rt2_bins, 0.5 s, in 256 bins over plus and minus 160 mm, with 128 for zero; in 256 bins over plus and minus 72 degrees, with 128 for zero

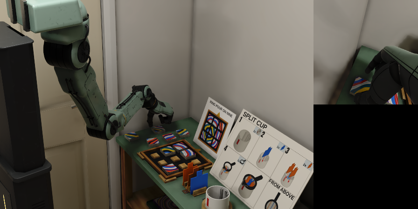R 684 319 849, 7 30 -95, 97 -23 0, 39, tips 20 16 149, 20 95 150, 8 53 89, -13 48 80. Camera -564 -1308 1962, 54 71 -44, 80 -60 1

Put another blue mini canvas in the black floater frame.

0 128 128 107 128 128 129 170 128 128 128 128 128 128 128 128 128 128 128 128
